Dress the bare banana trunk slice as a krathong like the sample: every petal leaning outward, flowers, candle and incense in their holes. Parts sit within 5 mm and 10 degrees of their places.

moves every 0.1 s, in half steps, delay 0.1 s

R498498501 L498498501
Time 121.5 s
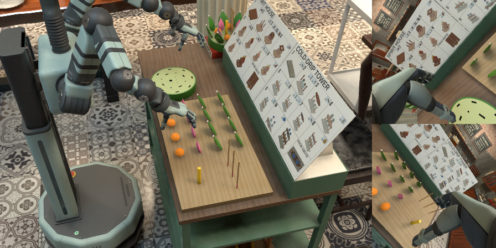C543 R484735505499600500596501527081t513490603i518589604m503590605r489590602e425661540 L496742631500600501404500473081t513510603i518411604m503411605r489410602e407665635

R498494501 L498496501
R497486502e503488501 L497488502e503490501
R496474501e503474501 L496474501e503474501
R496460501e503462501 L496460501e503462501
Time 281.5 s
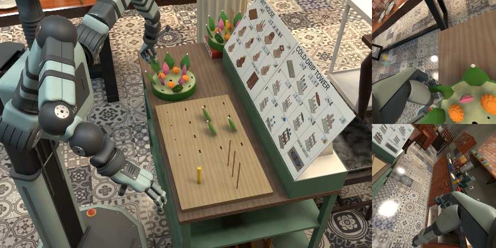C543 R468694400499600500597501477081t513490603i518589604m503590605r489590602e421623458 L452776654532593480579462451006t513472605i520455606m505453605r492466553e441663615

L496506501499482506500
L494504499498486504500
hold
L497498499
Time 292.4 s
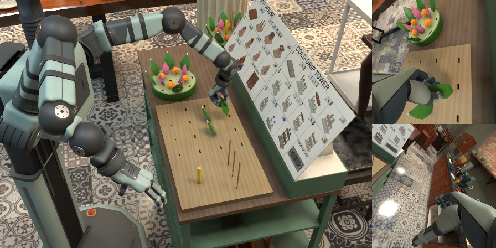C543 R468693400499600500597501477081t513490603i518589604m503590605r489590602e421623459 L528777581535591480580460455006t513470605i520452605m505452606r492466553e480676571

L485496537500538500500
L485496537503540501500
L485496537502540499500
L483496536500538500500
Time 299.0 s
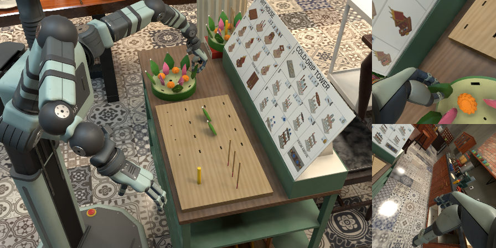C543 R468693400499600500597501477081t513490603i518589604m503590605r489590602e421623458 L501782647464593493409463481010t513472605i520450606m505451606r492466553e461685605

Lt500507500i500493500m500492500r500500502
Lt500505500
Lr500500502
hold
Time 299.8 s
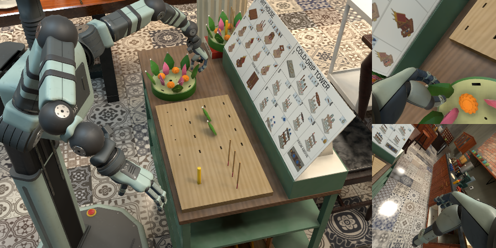C543 R468693400499600500597501477081t513490603i518589604m503590605r489590602e421623458 L503778647464593493409463481024t513479605i520442606m505442606r492466555e462682604

L520438498500502500500
L513450484500514500500
L504470468500530500500
L496484459500538500500
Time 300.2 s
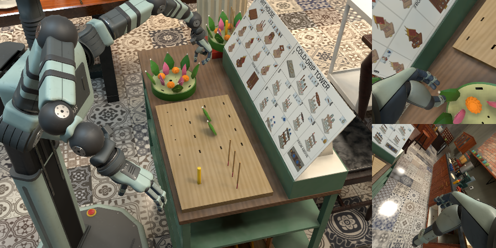C543 R468693400499600500597501477081t513490603i518589604m503590605r489590602e421623458 L506769644463593497408463490024t513479605i520442606m505442606r492466555e463676602

L492490457500540500500
L488494455500538500500
L487496453500538500500
L485496454501540502500
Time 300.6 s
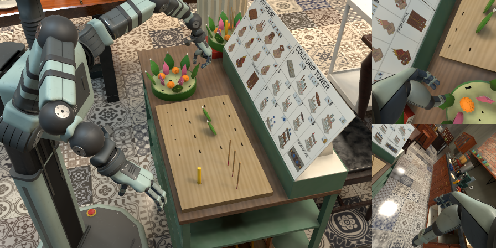C543 R468693400499600500597501477081t513490603i518589604m503590605r489590602e421623458 L504768636464593508409463517024t513479605i520442606m505442606r492466555e466671597

L485498454499540503500
L485498454498540501500
L486500456500540500500
L486500456500540500500
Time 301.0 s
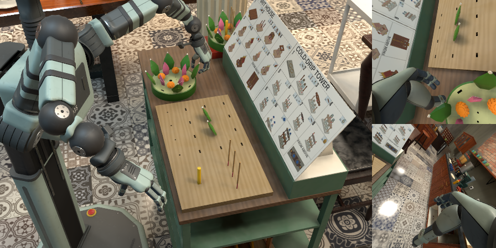C543 R468694400499600500597501477081t513490603i518589604m503590605r489590602e421623459 L502768628466592517416462540024t513479605i520442606m505442606r492466555e469670593

L485500454500538500500
L485500454501538502500
L486500456501538502500
L486500456500540500500
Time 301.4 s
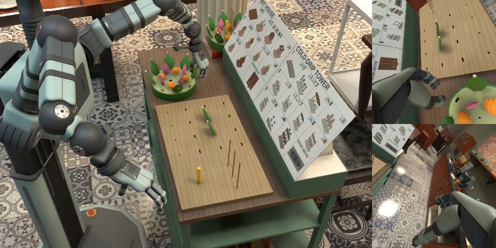C543 R468693400499600500597501477081t513490603i518589604m503590605r489590602e421623459 L500768618473592528433461564024t513479605i520442606m505442606r492466555e473668584

L489500456500540500500
L489500456500538500500
L491502455500538500500
L492502457500540500500
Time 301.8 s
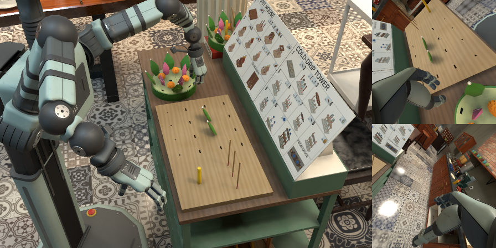C543 R468693400499600500597501477081t513490603i518589604m503590605r489590602e421623459 L499769610480592534451461578024t513479605i520442606m505442606r492466555e476668578

L494500456501540502500
L495500457501538502500
L495500457500538500500
L496500459500540500500
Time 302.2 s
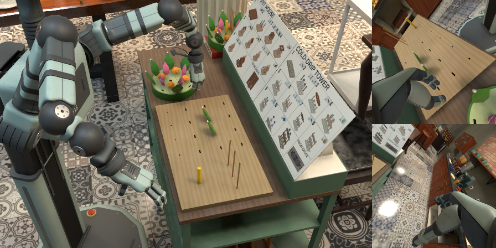C543 R468694400499600500597501477081t513490603i518589604m503590605r489590602e421623459 L498769601492592539479460589024t513479605i520442606m505442606r492466555e479668568

L496500459500540500500
L498502458500540500500
L500502458500538500500
L502500460500538500500
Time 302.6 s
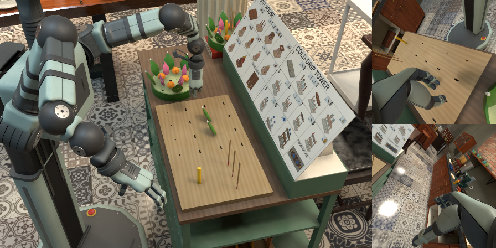C543 R468693400499600500597501477081t513490603i518589604m503590605r489590602e421623459 L499770592503592540506460592024t513479605i520442606m505442606r492466555e480670559

L502500460500538500500e505514455
L503502459500540500500
L503502459500540500500
L506500459502540499500
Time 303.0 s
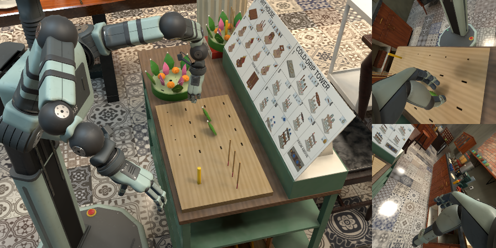C543 R468693400499600500597501477081t513490603i518589604m503590605r489590602e421623459 L500770585513592538529460587024t513479605i520442606m505442606r492466555e481671552

L507500461502538499500
L507502461500538500500
L507502461500540500500
L508502463500540500500
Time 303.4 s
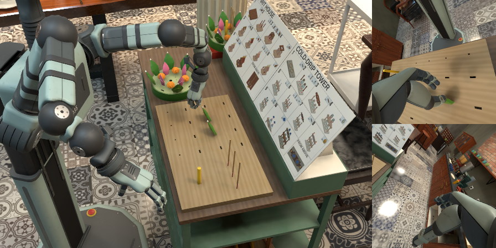C543 R468694400499600500597501477081t513490603i518589604m503590605r489590602e421623459 L503771575525591532555459573024t513479605i520442606m505442606r492466555e480673541

L510500462502538499500
L510502462502538499500
L511502463500540500500
L511502463500540500500
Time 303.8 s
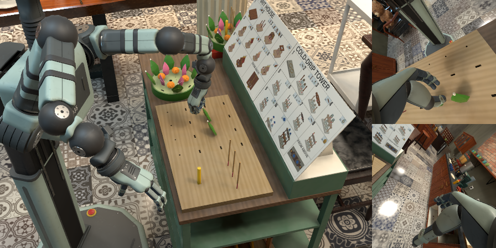C543 R468694400499600500597501477081t513490603i518589604m503590605r489590602e421623459 L506772567533591525573459554024t513479605i520442606m505442606r492466555e479675533

L509502464500538500500
L511504463499538498500
L509504464499538498500
L507506468500534500500
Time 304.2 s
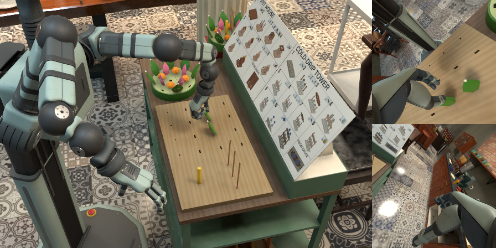C543 R468694400499600500597501477081t513490603i518589604m503590605r489590602e421623459 L508772560538591516584458535024t513479605i520442606m505442606r492466555e478677528

L506508474502528499500
L504506485500516500500
L499502496
hold
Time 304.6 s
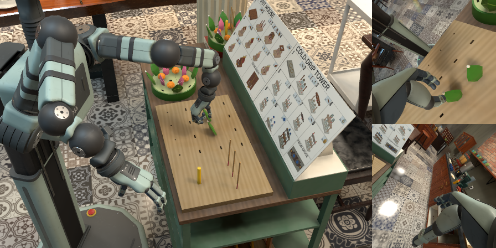C543 R468694400499600501597501477081t513490603i518589604m503590605r489590602e421623459 L510774555540591510589459520024t513479605i520442606m505442606r492466555e476679524

hold
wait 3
L499500503
hold
hold
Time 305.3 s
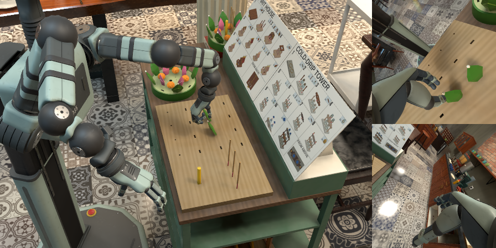C543 R468694400499600501597501477081t513490603i518589604m503590605r489590602e421623459 L510774555540591510589459520024t513479605i520442606m505442606r492466555e477679525

hold
L504512502
L511528502
L518544505
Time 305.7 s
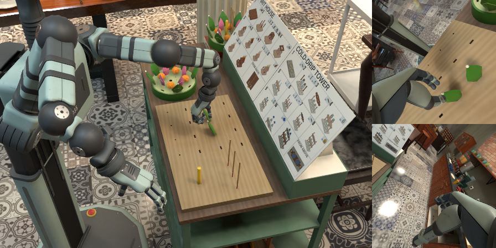C543 R468694400499600501597501477081t513490603i518589604m503590605r489590602e421623459 L511776555540591510589459520024t513479605i520442606m505442606r492466555e477681526

L522550507t500497500i500503500m500503500
L516544506499500498500t500495499i499502499m500502499
L512530504m500502499r500500499
L506516501t500498500i500501500r500500501
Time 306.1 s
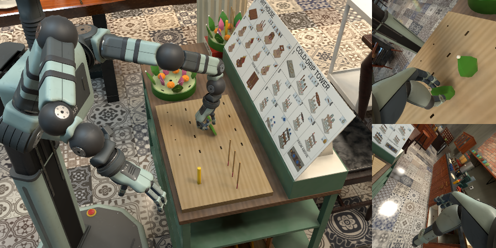C543 R468694400499600500597501477081t513490603i518589604m503590605r489590602e421623459 L515785556540591510589459520021t513477605i520444605m505444606r492466555e479687531

Lt500501500m500501500
Lr500500501
Lt500499500
Lt500496500i500504500m500504500
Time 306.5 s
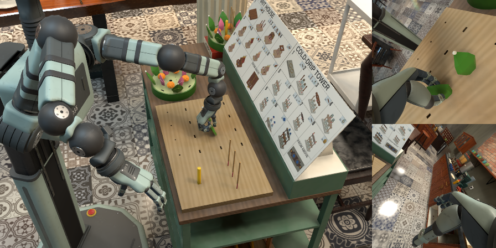C543 R468694400499600501597501477081t513490603i518589604m503590605r489590602e421623459 L516787557541591509589458520018t513476604i520445605m505445605r492466556e480689532

Li500505500
Lt500496500i500505500m500504500
Lt500496500i500506500m500504500
Lt500496500i500506500m500504500
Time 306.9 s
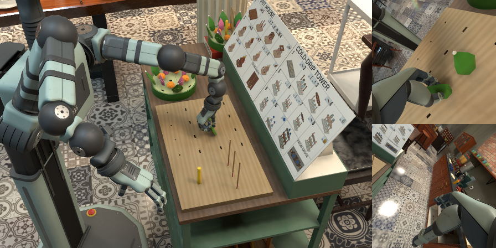C543 R468694400499600500597501477081t513490603i518589604m503590605r489590602e421623459 L516787557541591509589458520010t513472604i520450605m505449605r492466556e480689532

Lt499500500i500506500m500504500
Lt500498499i499502499m500501500
L497496499t500497499r500500498
L497484499t501495499
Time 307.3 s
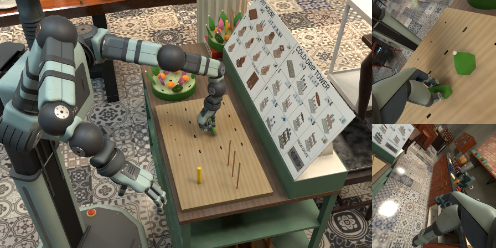C543 R468694400499600500597501477081t513490603i518589604m503590605r489590602e421623459 L516787556541591509589458520008t513472605i520453606m505451605r492466556e480689532

L498466501r500500498
L497442502r500500498
L492420506
L483408517500490500500
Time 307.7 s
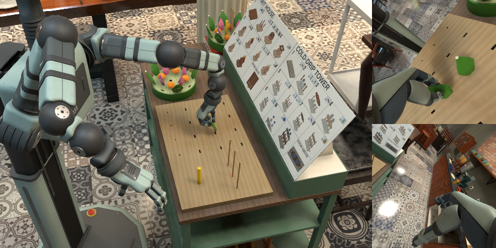C543 R468694400499600500597501477081t513490603i518589604m503590605r489590602e421623459 L515776557541591509589458520007t513471605i520452606m505451606r492466553e479681530

L468406532501478502500e490426502
L452424553501472502500e491432516
L437446570499472503500e496452522
L429472581498472501500
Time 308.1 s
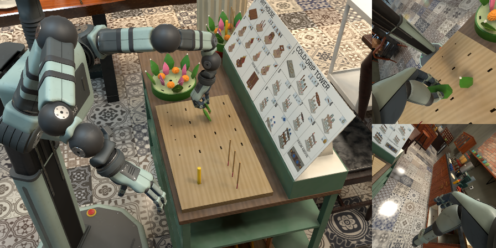C543 R468694400499600501597501477081t513490603i518589604m503590605r489590602e421623459 L506760567538591516584459536007t513471605i520452606m505451606r492466553e477667531

L427490585498472501500
L424502584499472503500
L424506584499472503500
L424508584501472502500
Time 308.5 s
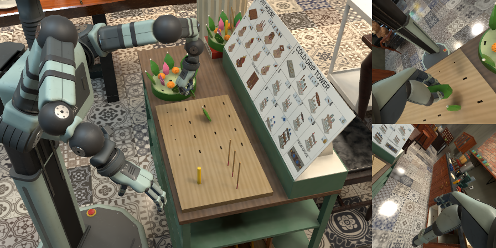C543 R468694400499600501597501477081t513490603i518589604m503590605r489590602e421623459 L493759583533592522576460551007t513471605i520452606m505451606r492466553e478666537

L426508583501472502500
L426510583501474502500
L424512584498472501500
L426520583498472501500
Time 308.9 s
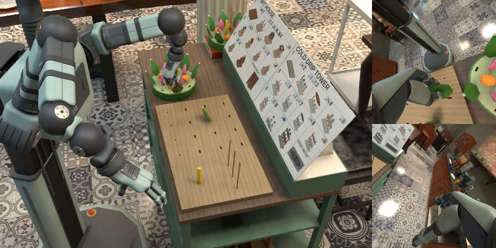C543 R468694400499600501597501477081t513490603i518589604m503590605r489590602e421623459 L477761601527592528565461565007t513471605i520452606m505451606r492466553e480667552

L430530578500472500500
L442544564501476502500
L457552547500480500500
L475548524500488500500
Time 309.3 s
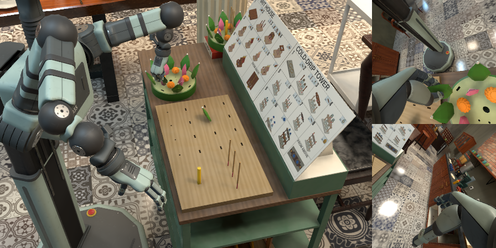C543 R468693400499600500597501477081t513490603i518589604m503590605r489590602e421623459 L463771617521593532551462577007t513471605i520452606m505451606r492466553e478675575

L490536510
L497520499
L498506497500500500500t500498499m500502499
hold
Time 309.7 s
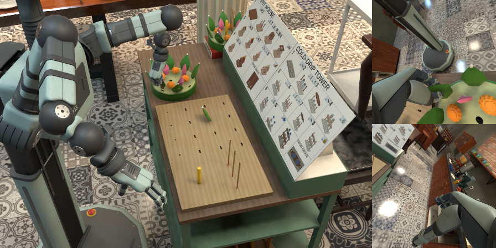C543 R468694400499600500597501477081t513490603i518589604m503590605r489590602e421623458 L462776618520593532549462578007t513471605i520452606m505451605r492466553e478679578

hold
L497500499497500495500
L496504501493500493500
L496506501
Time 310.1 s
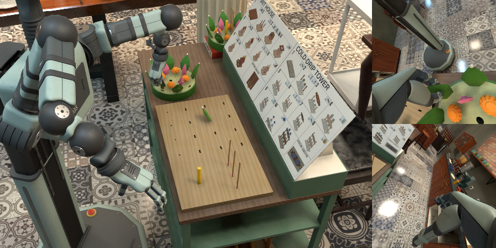C543 R468694400499600500597501477081t513490603i518589604m503590605r489590602e421623459 L461776618521593531549462579007t513471604i520452605m506451605r492466553e478679579

L497506499
L499506498
L498506497
L498504497
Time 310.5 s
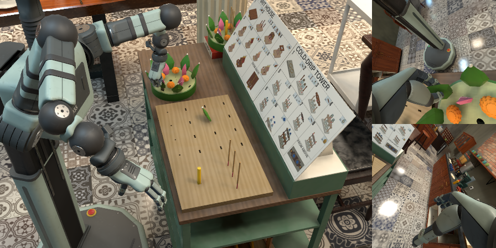C543 R468693400499600500597501477081t513490603i518589604m503590605r489590602e421623459 L461778619523593529548463580007t513471604i520452605m506451605r492466553e477680581

L497502499
hold
L497500499
hold
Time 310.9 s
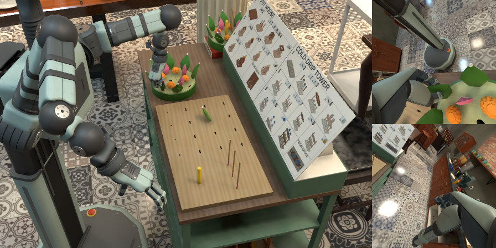C543 R468693400499600500597501477081t513490603i518589604m503590605r489590602e421623459 L461779619523593529548463580007t513471604i520452605m506451605r492466553e477680581

hold
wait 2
L498498497
hold
hold
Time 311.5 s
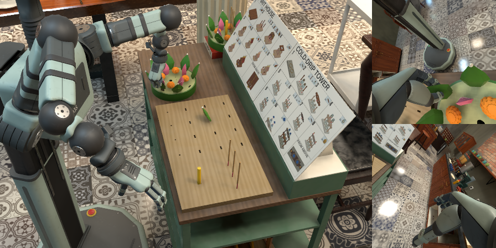C543 R468693400499600500597501477081t513490603i518589604m503590605r489590602e421623459 L461779618522593529548463580007t513471604i520452605m506451605r492466553e477680581

hold
L499502498
L499506498501502502500
L498510497502502503500
L498510497
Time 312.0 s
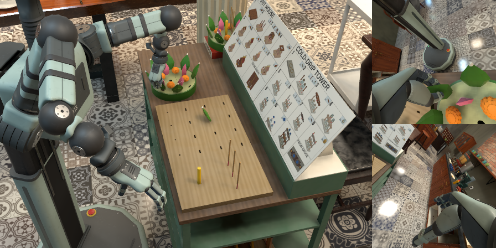C543 R468693400499600500597501477081t513490603i518589604m503590605r489590602e421623459 L461780618522593530549463579007t513471604i520452605m506451605r492466553e477681581

L499508498
L497506499
L497504499
L497502499t499498500i500501500m500500499
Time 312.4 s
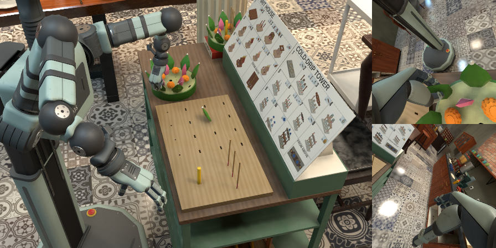C543 R468694400499600500597501477081t513490603i518589604m503590605r489590602e421623459 L461782618521593530549463579007t513471604i520452605m506451605r492466553e477682581

Lt500499500m500500499
Lt500501500i500499500m500499500
hold
Lt500501500i500498500m500499501
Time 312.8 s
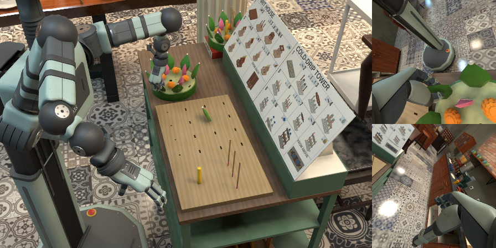C543 R468693400499600500597501477081t513490603i518589604m503590605r489590602e421623459 L461782618521593530549463579008t513472605i520452606m506450605r492466553e477683581

Lt500502500m500499500
Lt500503500i500497500m500497500
Lt500507500i500492500m500493500r500500501
Lr500500502
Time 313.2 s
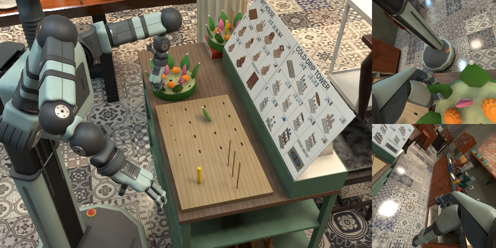C543 R468693400499600500597501477081t513490603i518589604m503590605r489590602e421623459 L461782618521593530549463579015t512475604i520448606m506447605r492466553e477683581

Lt500504500
Lr500500502
hold
L496496498
L493480493
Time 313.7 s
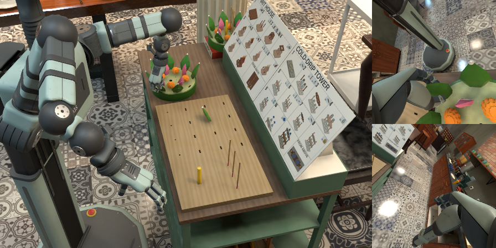C543 R468693400499600500597501477081t513490603i518589604m503590605r489590602e421623459 L461782618521593530549463579024t512479604i520442606m506443605r492466555e477683581

L493460486
L496444473500504500500e514468456
L506440459500512500500
L533460446503522501500
